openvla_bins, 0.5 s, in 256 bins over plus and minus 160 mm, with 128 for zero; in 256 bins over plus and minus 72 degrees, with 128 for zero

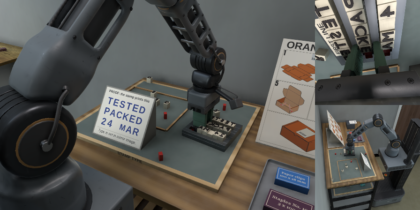R 131 46 806, 0 88 47, -59 38 -71, 23. Base. Camera 469, 0 -88 -47

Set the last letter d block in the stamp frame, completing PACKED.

128 123 125 128 128 128 66 128 128 128
